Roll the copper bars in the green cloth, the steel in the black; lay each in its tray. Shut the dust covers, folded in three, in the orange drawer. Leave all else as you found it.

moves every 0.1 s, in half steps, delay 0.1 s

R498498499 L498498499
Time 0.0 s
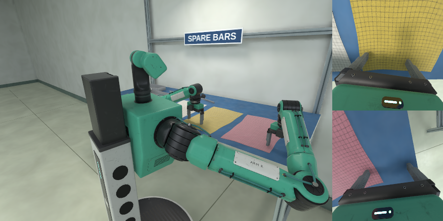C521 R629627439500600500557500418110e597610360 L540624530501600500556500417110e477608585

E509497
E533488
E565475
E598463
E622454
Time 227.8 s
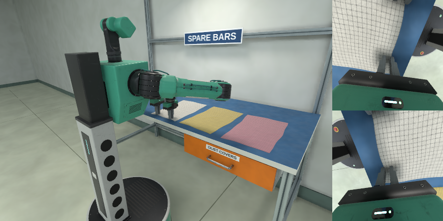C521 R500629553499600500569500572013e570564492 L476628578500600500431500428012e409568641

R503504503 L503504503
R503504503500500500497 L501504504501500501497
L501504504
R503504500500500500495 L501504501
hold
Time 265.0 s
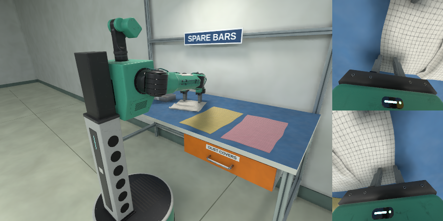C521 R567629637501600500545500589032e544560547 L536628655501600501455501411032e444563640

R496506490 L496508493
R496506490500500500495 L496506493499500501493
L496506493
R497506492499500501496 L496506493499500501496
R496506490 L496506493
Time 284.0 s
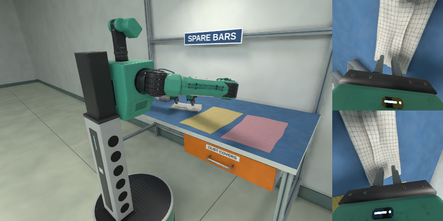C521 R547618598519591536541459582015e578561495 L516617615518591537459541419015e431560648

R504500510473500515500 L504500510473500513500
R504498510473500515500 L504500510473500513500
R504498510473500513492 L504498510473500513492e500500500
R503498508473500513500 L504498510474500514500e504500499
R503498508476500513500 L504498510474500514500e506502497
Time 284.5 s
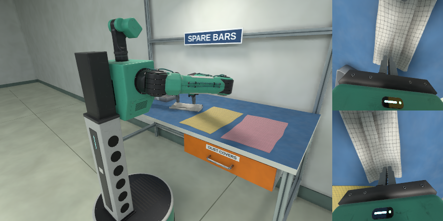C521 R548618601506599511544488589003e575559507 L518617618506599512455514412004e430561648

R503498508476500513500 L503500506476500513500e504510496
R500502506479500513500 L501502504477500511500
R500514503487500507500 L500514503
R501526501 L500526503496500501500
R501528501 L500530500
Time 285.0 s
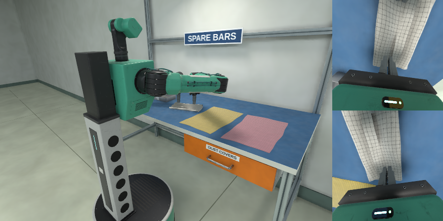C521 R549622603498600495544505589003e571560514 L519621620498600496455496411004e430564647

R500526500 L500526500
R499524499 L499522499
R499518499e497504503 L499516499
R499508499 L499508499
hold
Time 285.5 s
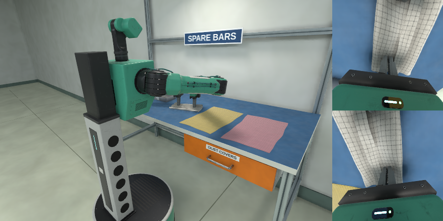C521 R549627603498600496544505589003e570562515 L519627620498600496455496411004e430567647

hold
hold
hold
hold
L500496497
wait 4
R499500499 L499500499
L499502499
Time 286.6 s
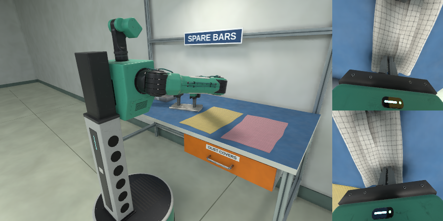C521 R549627603498600496544505589003e570562515 L519627620498600496455496411004e430567646

R499502499 L500504497
hold
R499502499 L499502499
R499500496 L497502497
R496500493 L494502494
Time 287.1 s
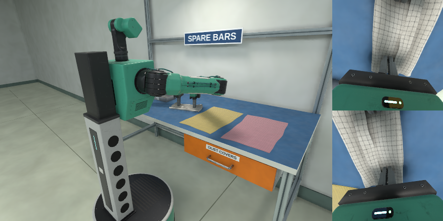C521 R549628603498600496544505589003e570562515 L519627620498600496455496411004e431567646

R496500490500500500509 L494502491500500500508
R496500490 L493502490
R494500491500500500511 L493502490500500500508
R494500491 L494502491
R496502490500500500508 L494502491500500500508
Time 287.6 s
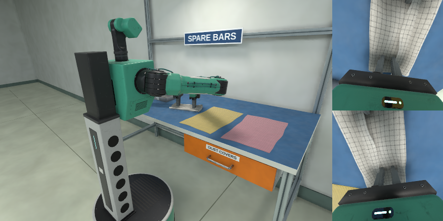C521 R548628601498600496544504589020e571563513 L518627618499600496455496411020e430568646

R494500489 L493502490
R494500489500500500508 L494502491500500503508
R496500490 L494502491
R494502491499500501508 L494502491500500500508
R493500490 L493502490
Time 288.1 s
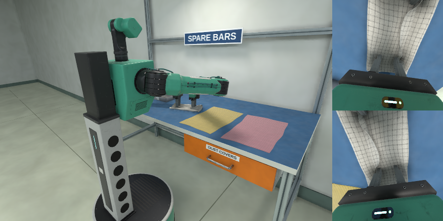C521 R547628599498600496545504589044e572563511 L517627616498600497455496411044e430568646

R493502490499500499508 L493502490499500501508
R496502490 L493502490
R496500490499500501508 L494502491500500500508
R494500489 L493502490
R493502490499500501508 L493502490499498501508
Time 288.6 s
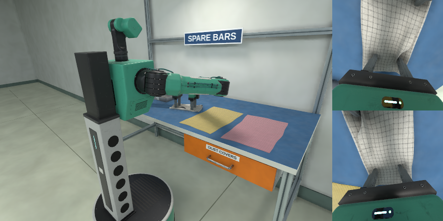C521 R546628597498600496545504589060e573563509 L516627614499600497455497411060e430568646

R493500490 L493502490
R496502493500500500508 L494502494499500501508
L496502496
hold
hold
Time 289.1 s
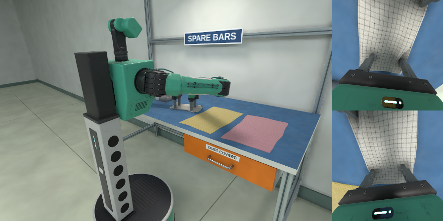C521 R545628596498600496545504589075e573563508 L515627612498600497455496411076e429569646

R497500497
hold
R499502499
hold
hold
hold
hold
hold
hold
L496504499
hold
hold
hold
hold
L499502499
hold
hold
hold
hold
hold
R499500499
hold
R499502499
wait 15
L496504499
hold
L497502497
hold
hold
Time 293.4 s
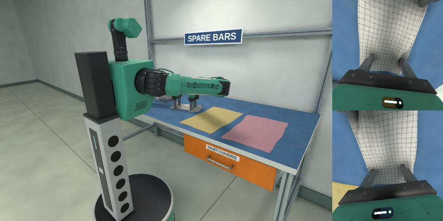C521 R545628595498600496545504589075e573563508 L515627612498600497455496411076e430569646

L497502500
hold
R499500499
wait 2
R499486499 L496490499
R497472497 L496474499
R494458491 L490460499500500500500
R490454482500502500493 L480454497500502500492
R483464463500508500500 L463464497501508499500
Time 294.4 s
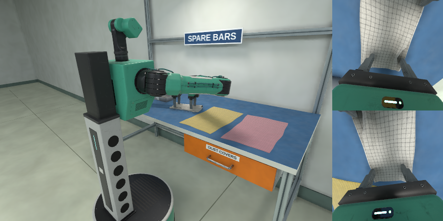C521 R545621594498600496545504589076e574560507 L514621612498600496455496411075e428565648

R478478449501514499487 L448480496501514499494
R475484443501516499500 L442488496501514499500
R475486443500514500494 L442488496500514500494
R476488442500514500500e513492459 L442488496500514500500
R475488440501514499493 L441488494501514499494
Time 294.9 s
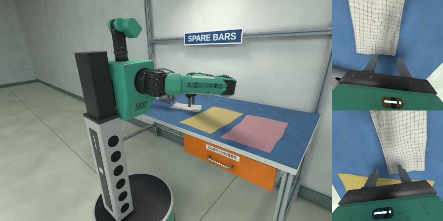C521 R539616580499600498556503583057e579558495 L500616611499600498444497417056e415564652

R475486440501514499500 L441488494501514499500
R475484440500514500492 L439488495501514501492
R475486443500512500500 L442488496501512501500e456486510
R478488449501512499500 L446488494500512500500
R482490459500510500500 L456490496500510500500
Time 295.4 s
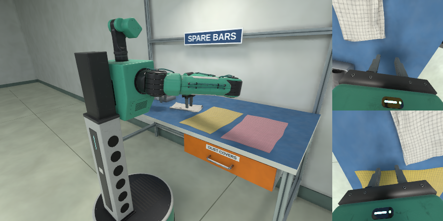C521 R533612564500600500566501575042e581557483 L484613610500600499434499425042e402561655

R487494470499506499500 L469494497500506500500
R493496484 L484496499
R497498494
hold
hold
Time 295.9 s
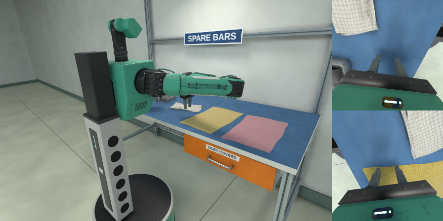C521 R531611559500600499569500572042e581557481 L478612609500600499431499427042e398560655

hold
B499494500
B498483500
B497472501
B496462501
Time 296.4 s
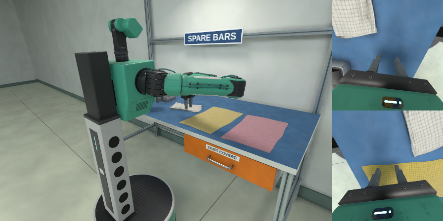C521 R534611554501600499569500573042e586557476 L482612604500600499431499427042e402560650

L503498494 B494453500
B493445501
B493440501
B493437501
B493436501
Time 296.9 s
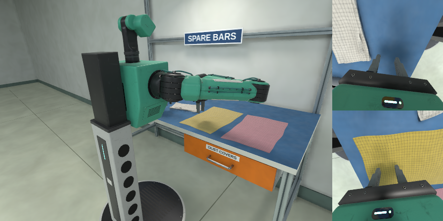C521 R554611530500600499569500573042e605557453 L502612580500600499432499427042e421560626

B492438501
B493442500
B494447500
B494454501
B495464501
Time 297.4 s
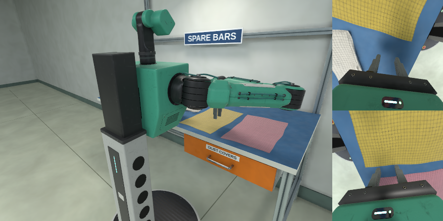C521 R574611506500600499568500573042e625557429 L521612556499600499432499427042e441560602

B497474500
R494498503500500500500 B499486500
hold
hold
hold
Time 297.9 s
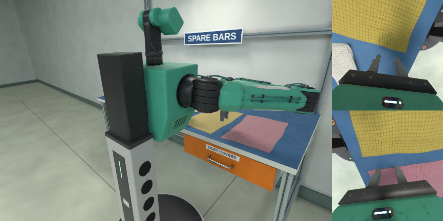C521 R578611501500600499568500573042e630557424 L526612551500600499432499427042e445560596

hold
hold
hold
hold
R484502501 L500502489
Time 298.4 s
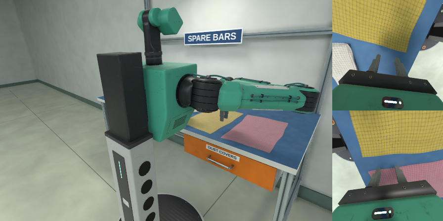C521 R578611501500600499568500573042e630557424 L526612551500600499432499427042e445560596

R472508502500502500500 L503506477500502500500
R462512504 L505510470
R453514507500504500500 L506514466501504499500
R446516508 L508516459
R443516508501504499500 L508516456500504500500
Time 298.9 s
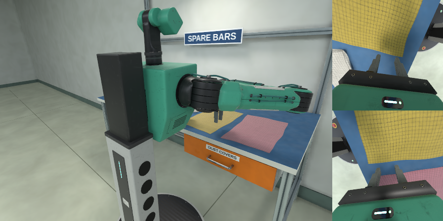C521 R567615503500600499570500571042e628561432 L528615543500600500430500429042e452563595

R442516509501504499500 L508516456500504500500
R443518508501504501500 L508516459500504500500
R450522506 L506520463500504500500
R462526504500502500500 L505524468
R479530501 L502526482
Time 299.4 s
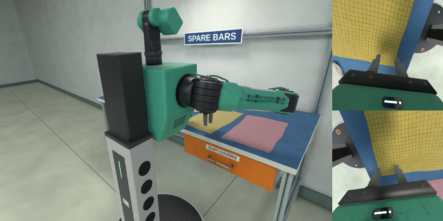C521 R554621505500600500572500569042e623567443 L530621532500600500428500431042e460568593

R492528500 L500524494
R499516499 L499514499
hold
R499498499 L499498499
hold
hold
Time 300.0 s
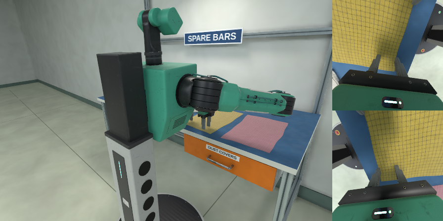C521 R553625505500600500573500569042e623569444 L530625532500600500428500431042e460570592

R499504499 L500504497501502499500
R497510497 L500510497
R497512497 L500512497
R499512499 L501510499
L500506500
hold
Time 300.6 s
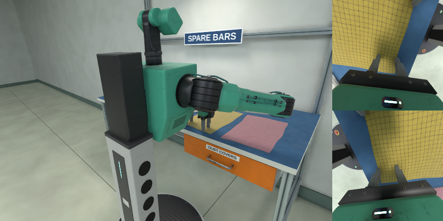C521 R553628505500600500573500569042e622571443 L530628531500600500427500432042e460572592

hold
hold
R500500497 L499500499
R500504497 L499504499
R499506499 L499506499
R499508499 L499508499
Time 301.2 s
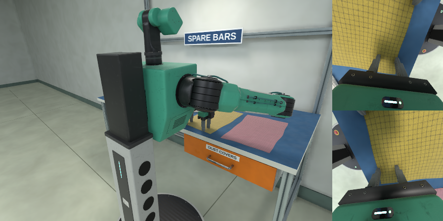C521 R553629505500600500573500569042e622571443 L530628532501600500427501432042e460572592

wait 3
R499506499 L499506499
hold
L501506499
R500506500500502500496 L501506499500500500496
L500506500
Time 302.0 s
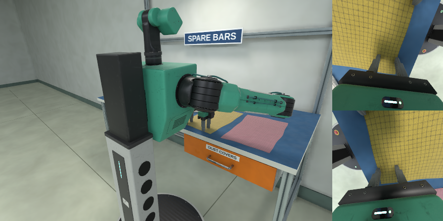C521 R553629505500600500573500569040e622571443 L531628532500600500427501432042e461572592

R501506501500500500496 L501506501500500500494
hold
R503506500
hold
hold
hold
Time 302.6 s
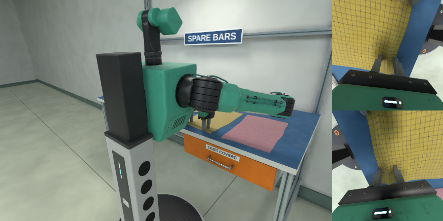C521 R553629505500600500573500569034e622571443 L531628532500600500427500432033e460572592

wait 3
R500508500
hold
R501506499
hold
L500508500
hold
L500506500
R500508500
hold
R501506499
hold
L500508500
hold
R500508500 L500506500
hold
hold
R501506499
L500508500
hold
R500508500 L500506500
hold
hold
R501506499
L500508500
hold
L500506500
R500508500
hold
hold
R501506499
L500508500
hold
L500506500
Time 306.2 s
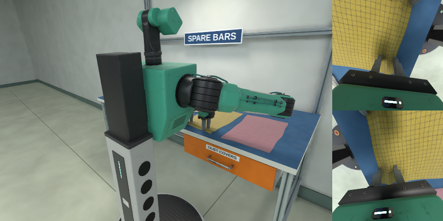C521 R553629505500600500573500569034e622571443 L531628532500600500427501432033e461572592

R500508500
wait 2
L500508500
R501506499
hold
L500506500
hold
R500508500500500500496 L500506500500500500496
hold
R503506500500500500495 L501506501500500500496
L501508501
R503508500501500499496 L501508501500500500496
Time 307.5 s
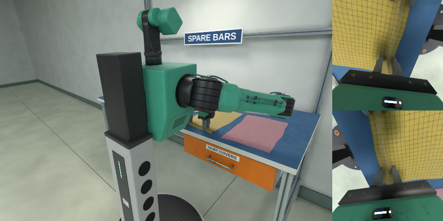C521 R553629505499600500573500569025e622571443 L531628532500600500427500432025e461572592

L501506501
R503508500500502500496 L501506501500500500495
R504506501 L503506503
R504508501500500500495 L501508501500500500496
L501508501
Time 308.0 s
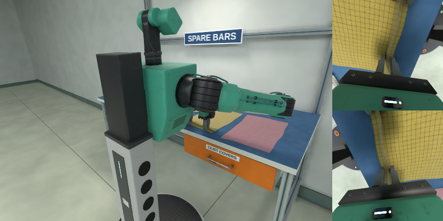C521 R554629506499600500573500568013e623571443 L532628533500600500427500432013e461572592

R501506501499500499497 L501506501500500500497
hold
R503508500501500499497 L501506501500500500497
hold
R501506499500500500500
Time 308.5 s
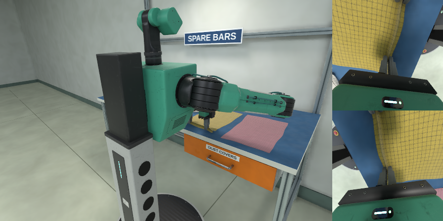C521 R554629506500600501573500569005e623571443 L532628533500600500427500432005e461572592

L501508501
L501506501500500500495
R503508500
hold
R501506499
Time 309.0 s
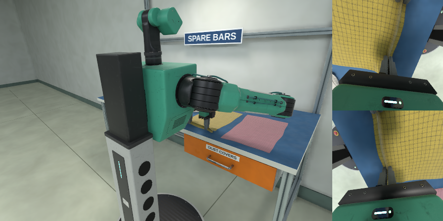C521 R554629506500600500573500569004e623571443 L532628533500600500427500432002e461572592

hold
L500508500
hold
R501508499
L500506500
hold
R501506499
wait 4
R501508499
L499508499
hold
R501506499 L500506500
hold
hold
hold
L499508499
R501508499
L500506500
hold
hold
R501506499
L499508499
hold
hold
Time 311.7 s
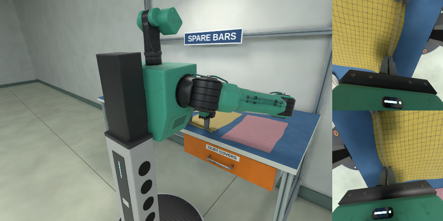C521 R554629506500600501573500569004e623571443 L532628533500600500427500432002e461572592

L500506500
R500508497
hold
hold
R501506499 L499508499
hold
hold
L499506499
R500508497
hold
hold
R501506499 L500508500
hold
hold
L499506499
R499508499
hold
L499508499
R500506497
hold
L499506499
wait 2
R503496500499500501500 L501496501
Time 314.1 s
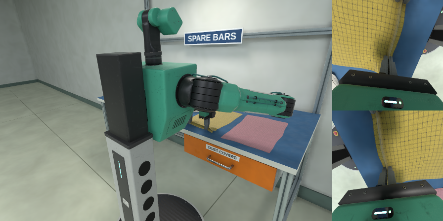C521 R554629506500600501573500569004e623571443 L532628533501600500427500432002e461572592

R506486503 L504484504500498503500
R507472504497500503495 L506470506499498504500
R508462506497500503500 L507462507496500504500
R511460509496500504500 L511460509496500504500
R515460513494500506500 L515460513496500507500
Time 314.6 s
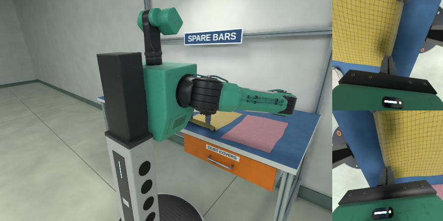C521 R557621508497600497573504569002e623567443 L534620535497600497427496431002e462568592

R521462519494500506500 L521464519496500507500
R524466522494500506500 L524466522494500506500
R524470522494500506500 L524468524494500506500
R525470523494500506500 L525472523494500506500
R529478524493500507500 L527480524494500508500
